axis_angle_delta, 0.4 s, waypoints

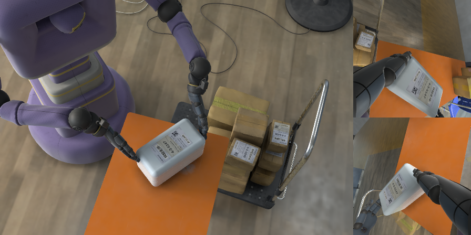R 618 32 913, 13 96 -25, 64 -27 -71, 23, tips 51 88 63, 26 126 88, 7 126 88. L 671 193 903, 29 -93 -22, -57 -35 74, 25, tips 51 -88 64, 26 -129 86, 7 -129 86. Camera 1188 -223 2316, -36 26 -90, 53 85 3

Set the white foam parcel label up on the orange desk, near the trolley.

right position: -0.6 1.4 -0.3; rotation: 0.63 0.10 0.77 4.3; gripper: 0.7; thumb: 0.0 0.0 0.0; index: 0.0 -1.0 0.9; middle: 0.0 -0.9 0.8
left position: -0.4 -1.9 -0.2; rotation: -0.76 0.21 -0.61 4.2; gripper: 1.0; thumb: 0.0 0.0 0.0; index: 0.0 1.5 1.3; middle: 0.0 1.6 1.4
